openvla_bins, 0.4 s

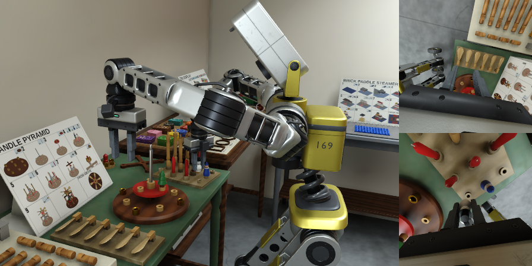R -5 131 1482, -3 96 29, 79 -16 59, 26. L -192 54 953, -2 96 29, -92 -13 36, 36. Base. Camera 642, 2 -96 -29

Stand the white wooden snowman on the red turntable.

111 125 113 130 74 111 38 128 128 128 128 128 128 83 128 128 128
